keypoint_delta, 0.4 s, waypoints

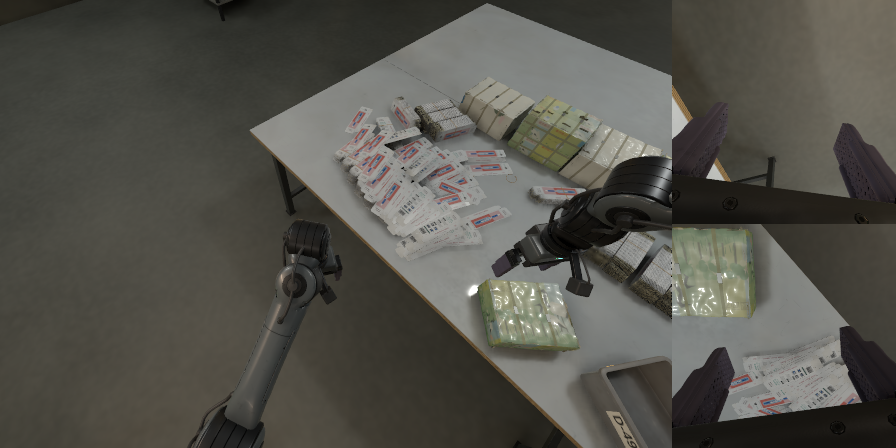R 410 579 232, 2 100 2, -99 2 -14, 94. L -50 661 232, 0 100 0, -97 0 -23, 94. Base. Camera 972, 0 86 51, 100 0 0

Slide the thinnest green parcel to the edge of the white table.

R569549490524487470531506563 L500500500 B500500500
